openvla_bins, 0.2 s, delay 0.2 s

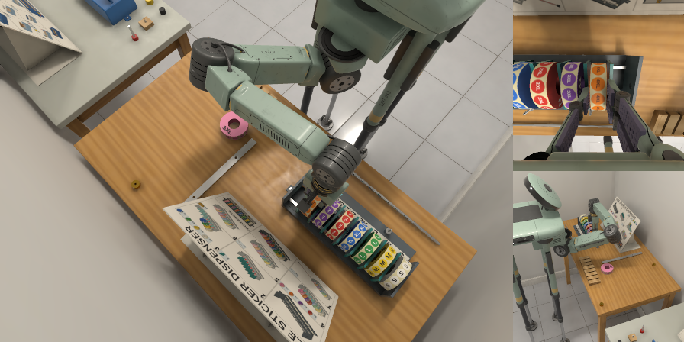R 158 70 813, 4 34 94, -71 -65 26, 25. Base. Camera 904, -3 -34 -94

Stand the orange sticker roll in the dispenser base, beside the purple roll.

129 128 128 128 128 128 0 128 128 128
